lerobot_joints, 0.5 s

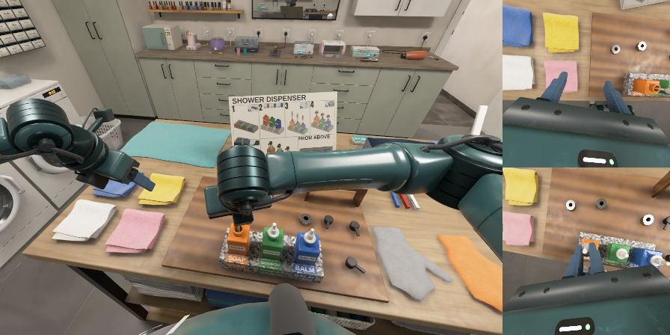R joints 84 6 -89 112 -122 90 84, 383 82 214, 42 16 -89, 36 -93 1, 13. L joints 77 85 -75 130 -103 73 37, 407 324 239, 40 -7 -91, -17 -98 0, 68. Torso joints 485. Base. Camera 112 12 580, 74 11 -66, 14 -99 0
{"right_j1.pos": 84.1, "right_j2.pos": 6.5, "right_j3.pos": -88.9, "right_j4.pos": 112.4, "right_j5.pos": -121.7, "right_j6.pos": 90.2, "right_j7.pos": 83.8, "right_grip.pos": 11, "left_j1.pos": 77.1, "left_j2.pos": 85.0, "left_j3.pos": -74.8, "left_j4.pos": 129.8, "left_j5.pos": -103.3, "left_j6.pos": 72.8, "left_j7.pos": 36.6, "left_grip.pos": 62, "t1.pos": 485.0, "forward.pos": 0.0, "left.pos": 0.0, "turn_left.pos": 0.0}

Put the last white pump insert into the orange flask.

{"right_j1.pos": 79.3, "right_j2.pos": 6.6, "right_j3.pos": -94.4, "right_j4.pos": 111.0, "right_j5.pos": -128.3, "right_j6.pos": 86.2, "right_j7.pos": 84.8, "right_grip.pos": 0, "left_j1.pos": 77.1, "left_j2.pos": 85.0, "left_j3.pos": -74.8, "left_j4.pos": 129.8, "left_j5.pos": -103.4, "left_j6.pos": 72.7, "left_j7.pos": 36.6, "left_grip.pos": 62, "t1.pos": 485.0, "forward.pos": 0.0, "left.pos": 0.0, "turn_left.pos": 0.0}
